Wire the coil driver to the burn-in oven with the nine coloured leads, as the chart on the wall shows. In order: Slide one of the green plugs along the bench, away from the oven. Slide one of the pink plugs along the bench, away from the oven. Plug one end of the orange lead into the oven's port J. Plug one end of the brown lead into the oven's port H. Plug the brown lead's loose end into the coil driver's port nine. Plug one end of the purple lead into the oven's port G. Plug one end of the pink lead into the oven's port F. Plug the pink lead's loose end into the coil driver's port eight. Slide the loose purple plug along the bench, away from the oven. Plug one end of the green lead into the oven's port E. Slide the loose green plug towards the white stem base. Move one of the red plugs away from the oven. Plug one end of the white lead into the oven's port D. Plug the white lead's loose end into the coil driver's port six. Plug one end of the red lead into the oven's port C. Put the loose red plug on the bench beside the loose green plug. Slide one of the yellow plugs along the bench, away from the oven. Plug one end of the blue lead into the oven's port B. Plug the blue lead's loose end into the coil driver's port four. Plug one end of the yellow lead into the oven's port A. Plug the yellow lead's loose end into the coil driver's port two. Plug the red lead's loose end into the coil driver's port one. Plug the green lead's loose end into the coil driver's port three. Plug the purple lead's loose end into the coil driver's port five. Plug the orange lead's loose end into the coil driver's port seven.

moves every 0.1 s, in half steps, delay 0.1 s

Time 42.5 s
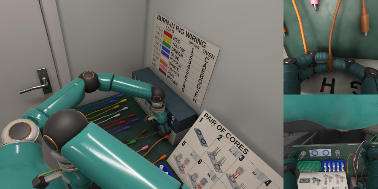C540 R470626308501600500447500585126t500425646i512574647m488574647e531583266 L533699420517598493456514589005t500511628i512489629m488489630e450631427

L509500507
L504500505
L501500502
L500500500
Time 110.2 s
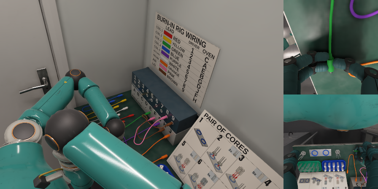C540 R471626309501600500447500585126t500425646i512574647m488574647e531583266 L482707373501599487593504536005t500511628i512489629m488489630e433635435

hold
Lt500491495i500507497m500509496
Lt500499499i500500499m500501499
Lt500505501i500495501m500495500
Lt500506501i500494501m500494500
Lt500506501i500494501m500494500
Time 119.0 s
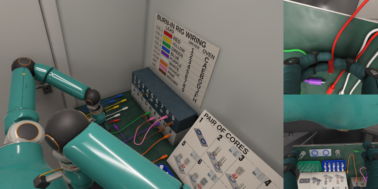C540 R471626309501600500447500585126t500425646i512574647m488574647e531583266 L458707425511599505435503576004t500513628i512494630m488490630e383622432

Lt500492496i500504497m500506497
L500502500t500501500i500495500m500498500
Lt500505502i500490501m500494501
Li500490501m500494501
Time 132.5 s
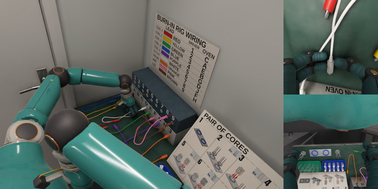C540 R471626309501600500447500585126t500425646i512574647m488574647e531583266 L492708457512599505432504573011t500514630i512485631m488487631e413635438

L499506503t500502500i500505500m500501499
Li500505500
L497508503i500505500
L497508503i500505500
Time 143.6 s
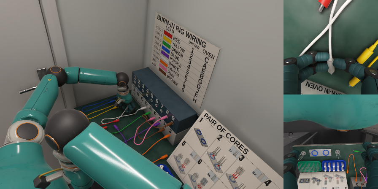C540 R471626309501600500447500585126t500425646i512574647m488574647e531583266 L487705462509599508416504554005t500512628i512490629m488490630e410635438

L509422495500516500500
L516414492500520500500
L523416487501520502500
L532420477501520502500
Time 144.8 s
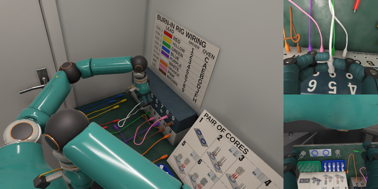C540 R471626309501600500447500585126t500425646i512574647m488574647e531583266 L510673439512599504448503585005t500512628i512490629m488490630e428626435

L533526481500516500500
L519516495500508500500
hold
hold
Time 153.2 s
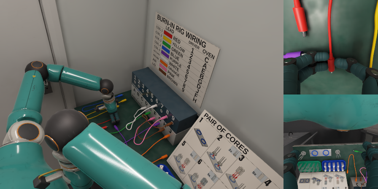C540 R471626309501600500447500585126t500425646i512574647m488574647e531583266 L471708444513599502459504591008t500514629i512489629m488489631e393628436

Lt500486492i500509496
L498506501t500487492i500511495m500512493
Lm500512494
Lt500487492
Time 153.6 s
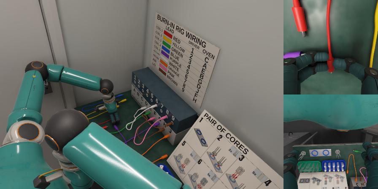C540 R471626309501600500447500585126t500425646i512574647m488574647e531583266 L471708444513599502459504591005t500512628i512489628m488489630e393628436

hold
hold
L499482503
L497464510
L497460533499500498500
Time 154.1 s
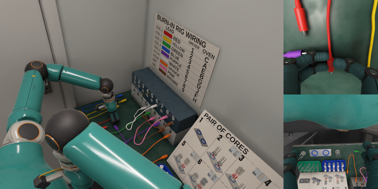C540 R471626309501600500447500585126t500425646i512574647m488574647e531583266 L471705445513599502459504591005t500512628i512490629m488489630e392628436

L499468556497498497500t500489494i500509496m500510495
L520478565494498496500t500491495i500508497m500509496
L545486562494500496500
L563492549497500497500t500490494m500510495
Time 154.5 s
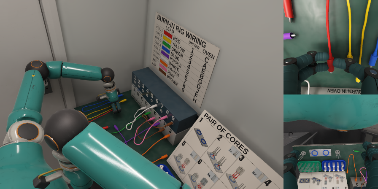C540 R471626309501600500447500585126t500425646i512574647m488574647e531583266 L474699456515599499458508590005t500512628i512490630m488489630e393627436

L573496537499498496500
L578500520496498495500t500488493i500510495m500511494
L577504507496498495500t500490494i500508496m500510495e569520502
L570504504499498496500e566512499
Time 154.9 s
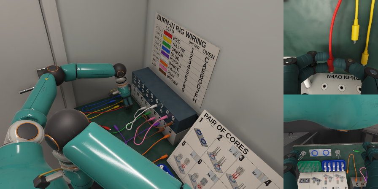C540 R471626309501600500447500585126t500425646i512574647m488574647e531583266 L490699463518598495458512590005t500512629i512490630m488490630e408634438

L553504506499500498500
L527502505
L508500504
hold
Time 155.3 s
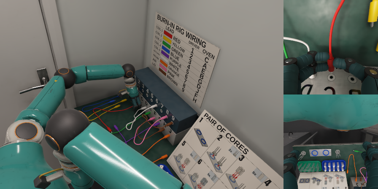C540 R471626309501600500447500585126t500425646i512574647m488574647e531583266 L500699464519598494458513590005t500512629i512490630m488490631e420636438

hold
hold
L505500502500498500500
L510500505498498501500
L512498504497500503500
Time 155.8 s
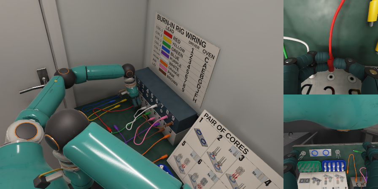C540 R471626309501600500447500585126t500425646i512574647m488574647e531583266 L500699464519598495457513589005t500512629i512490630m488490631e420636438

L510498505
L510500505
L508500505500498500500
L510500505
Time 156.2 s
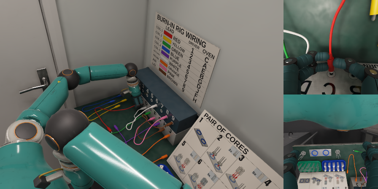C540 R471626309501600500447500585126t500425646i512574647m488574647e531583266 L502699465518598493457514589005t500512629i512490630m488490631e424637437

L511500507
L512500508t500488493i500510495m500511494
L514500508t500487492i500511494m500513493
L516500509t500485491i500512493m500514492
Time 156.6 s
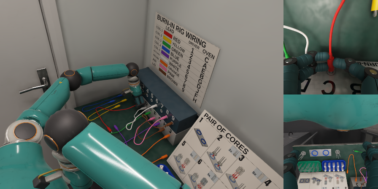C540 R471626309501600500447500585126t500425646i512574647m488574647e531583266 L504699466517598493456514589005t500512629i512490630m488489631e427638436

L517498511
L519498512
L516500509
hold
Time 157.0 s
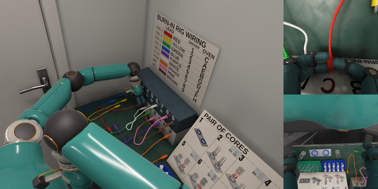C540 R470626309501600500447500585126t500425646i512574647m488574647e531583266 L505699467517598493456514589005t500511629i512490630m488489630e429638436

L511500507
L508500504
L505502502
L502502499500500500500
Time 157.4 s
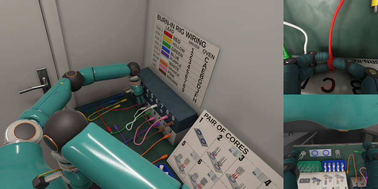C540 R471626309501600500447500585126t500425646i512574647m488574647e531583266 L505699467517598493456514589005t500511629i512490630m488489630e429638436

L499502498
hold
hold
hold
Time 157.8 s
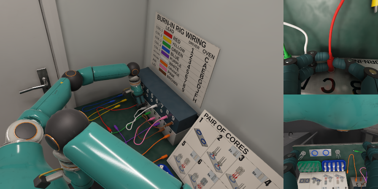C540 R471626309501600500447500585126t500425646i512574647m488574647e531583266 L505699466517598494456514589005t500511629i512490630m488490630e428638436

Lt500488492i500510494m500511494
Lt500496497i500502498m500503498
Lt500504500i500495500m500496500
Lt500506501i500494501m500494500
Lt500506501i500494501m500494500
Lt500505501
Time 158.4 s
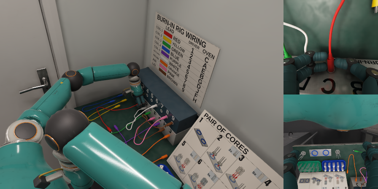C540 R471626309501600500447500585126t500425646i512574647m488574647e531583266 L505699466517598493456514589013t500516629i512485630m488486630e428638436

Lt500502500i500499500m500496500
L500498500t500499500
L497484499t500499500
L493466498502504499500m500499501
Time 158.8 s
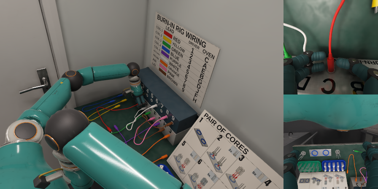C540 R471626309501600500447500585126t500425646i512574647m488574647e531583266 L505699466517598493456514589019t500518629i512483631m488482630e428638436

L476462492502518499500m500501500
L456470480503536501500m500502500
L438480472505548502500
L432484466505554502500e429476505
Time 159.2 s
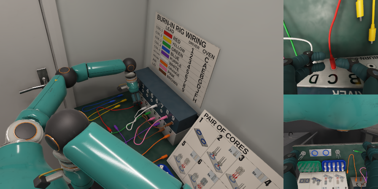C540 R471626309501600500447500585126t500425646i512574647m488574647e531583266 L498692463516598492474512596018t500518630i512483631m488483631e422635437

L428490456503556501500e428476501
L430498443503556501500e428476497
L431506434504554500500
L431510430503552501500
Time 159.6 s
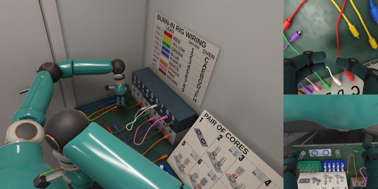C540 R471626309501600500447500585126t500425646i512574647m488574647e531583266 L482690452512599490515508598017t500518630i512483631m488483630e405629438

L441512428503552501500
L453518426504556500500
L464520428504556499500
L475520433502554499500
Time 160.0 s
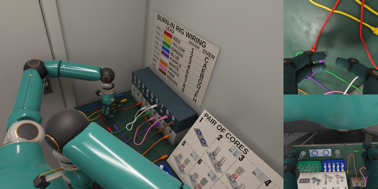C540 R471626309501600500447500585126t500425646i512574647m488574647e531583266 L470693436508599490554505584017t500518630i512483631m488483630e392625435

L483516444502544499500
L490512461502532499500
L494508479500518500500
L497504493
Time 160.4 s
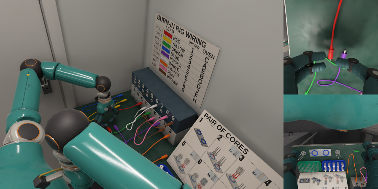C540 R471626309501600500447500585126t500425646i512574647m488574647e531583266 L466696426506599489576503565017t500518630i512483631m488483630e389624434

hold
hold
L502516499502500495500
L504534500505500492500
L504538500506500493500
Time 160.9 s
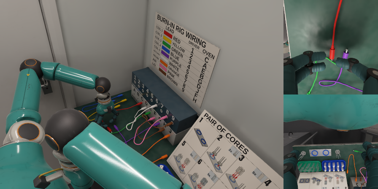C540 R471626309501600500447500585126t500425646i512574647m488574647e531583266 L466698425507599490577501564017t500518630i512483631m488483630e389624434

L502532499
L493522494501500497500
L488512490
L485506489499500503500
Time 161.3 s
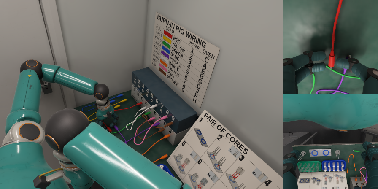C540 R471626309501600500447500585126t500425646i512574647m488574647e531583266 L466705425510599492577497564017t500518630i512483631m488483630e388626434

L488506490496500506500
L494510496494500507500
L500514500494500507500
L503512501
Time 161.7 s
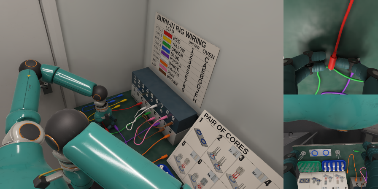C540 R471626309501600500447500585126t500425646i512574647m488574647e531583266 L464707423507599490577501564017t500518630i512483631m488483630e388626434

L503506501499500503500
hold
Li500499502
L500504500
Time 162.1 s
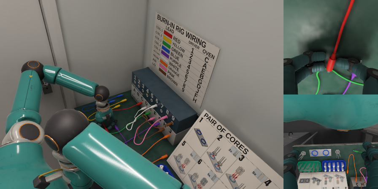C540 R471626309501600500447500585126t500425646i512574647m488574647e531583266 L464708423505599488577504564017t500517629i512484629m488483630e390627435

Lt500497501i500503502m500504500
Lt500496500i500504501m500505500
hold
Lt500501500i500504501m500499500
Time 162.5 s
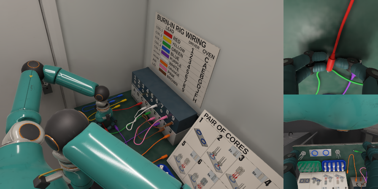C540 R471626309501600500447500585126t500425646i512574647m488574647e531583266 L464707423505599488577504564013t500515629i512486630m488486631e390627435

Li500504501m500499500
L500506500
Lt500497499i500500501m500503499
Lt500491496i500504498m500508496
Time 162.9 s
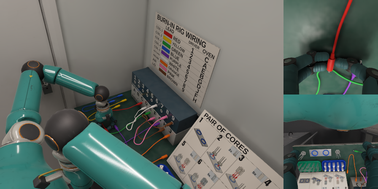C540 R471626309501600500447500585126t500425646i512574647m488574647e531583266 L464708423505599488577504564011t500516629i512489629m488486631e390627435

Lt500486492i500508496m500512494
Lt500486491i500509495m500512493
Lt500487492i500511495m500512494
Lt500488493
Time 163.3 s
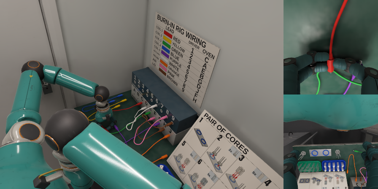C540 R471626309501600500447500585126t500425646i512574647m488574647e531583266 L464708423505599488577504564006t500512627i512490628m488489629e390627435

hold
hold
L500484489499506498500
L504472475499512498500
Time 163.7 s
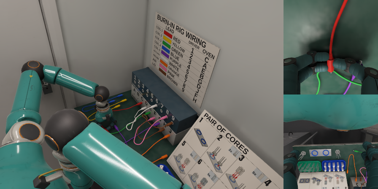C540 R471626309501600500447500585126t500425646i512574647m488574647e531583266 L464708423505599488577504564005t500512627i512490628m488489630e390627435

L505476451500520500500t500489494i500510495m500510495
L507488427500528500500t500492496i500507497m500508496
L512496417500526500500
L513502414500522500500
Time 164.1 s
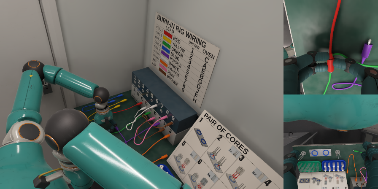C540 R471626309501600500447500585126t500425646i512574647m488574647e531583266 L464703412504599487585503552005t500512628i512490629m488489630e391627435

L515504415500518500500
L515506420499516498500
L511516443499512498500
L504526466498506501500
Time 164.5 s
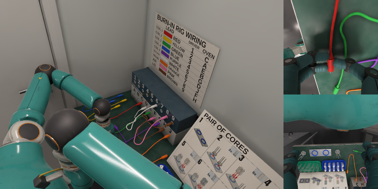C540 R471626309501600500447500585126t500425646i512574647m488574647e531583266 L467704394502599487592503539006t500512628i512490629m488489630e402633438

L501520485498502501500
hold
Lt500491495i500508496
Lt500492495
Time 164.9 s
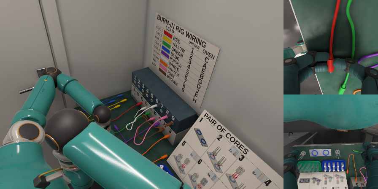C540 R471626309501600500447500585126t500425646i512574647m488574647e531583266 L468707390502599487593503536006t500512628i512490629m488489630e406636438

Lt500494497i500506497m500506497
Lt500498499i500502499m500502499
Lt500501500i500499500m500499500
Lt500502500i500498500m500498500
Lt500503499i500496500m500497499
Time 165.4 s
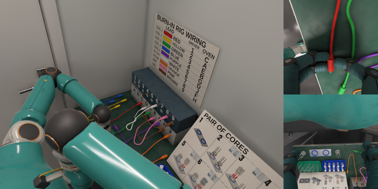C540 R471626309501600500447500585126t500425646i512574647m488574647e531583266 L468707390502599487593503536007t500513629i512490629m488488630e406636438

Lm500497500
Lt500502500
Li500497500
L500496500i500498501
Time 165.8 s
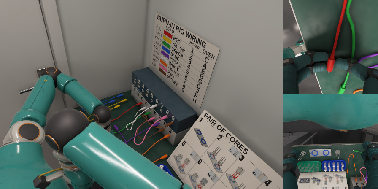C540 R471626309501600500447500585126t500425646i512574647m488574647e531583266 L468707390502599487593503536013t500516628i512487629m488485630e406636438

L499478503500498500500i500498501e496480500
L495460510502490499500m500499500
L490462531500470500500i500499501
L488470554500452500500t500501501
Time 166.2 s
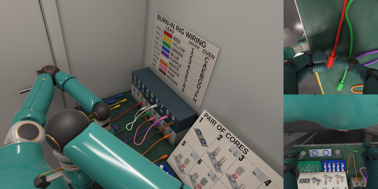C540 R471626309501600500447500585126t500425646i512574647m488574647e531583266 L467703391502599487592503539015t500517628i512485630m488485630e404633438

L487476567500442500500
L487476573500438500500
L489478585500438500500
L490484598500442500500
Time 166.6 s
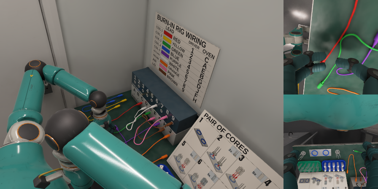C540 R471626309501600500447500585126t500425646i512574647m488574647e531583266 L465697404507599489568503573017t500518629i512484630m488484630e391626435

L494490603500448500500
L497494606500454500500
L498496608500456500500
L499498607500456500500
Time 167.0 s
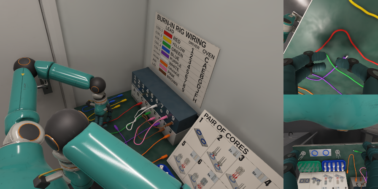C540 R471626309501600500447500585126t500425646i512574647m488574647e531583266 L464694426510599493534503594017t500518629i512484630m488484630e384622432

L501498604500452500500
L506500600502448499500
L513502587502444499500
L522504571502440499500e530514512
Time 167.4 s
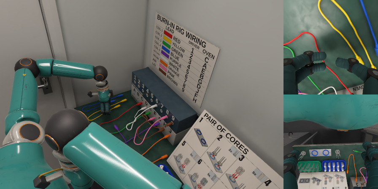C540 R471626309501600500447500585126t500425646i512574647m488574647e531583266 L464694447512599496503504600017t500518629i512484630m488484630e386623433

L525506557502438499500e535514513
L528506547502440499500e534514511
L522508537500450500500
L516504526500464500500
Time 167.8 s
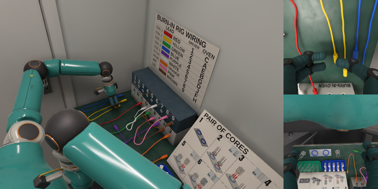C540 R471626309501600500447500585126t500425646i512574647m488574647e531583266 L469696463512599503454503589017t500518629i512484630m488484630e393627436

L509502514502482499500
L503500503
hold
L500500500500500500500
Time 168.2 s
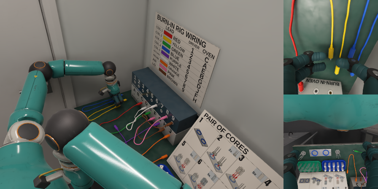C540 R471626309501600500447500585126t500425646i512574647m488574647e531583266 L472696467512599505439503580017t500518629i512484630m488484630e396628436

hold
L500504500
L503520501
L505536502497502499500
